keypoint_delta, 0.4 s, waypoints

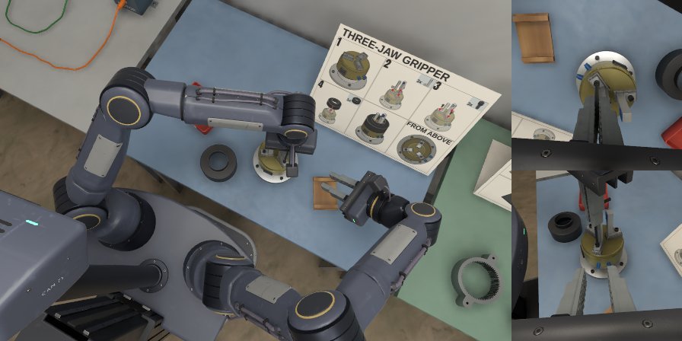R 179 827 196, -63 57 52, 63 0 77, 24. L 79 850 278, 0 100 0, -99 0 14, 4. Base. Camera 1915, 0 96 26, 100 0 0

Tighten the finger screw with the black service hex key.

L499499501511501482491501516 B500500500
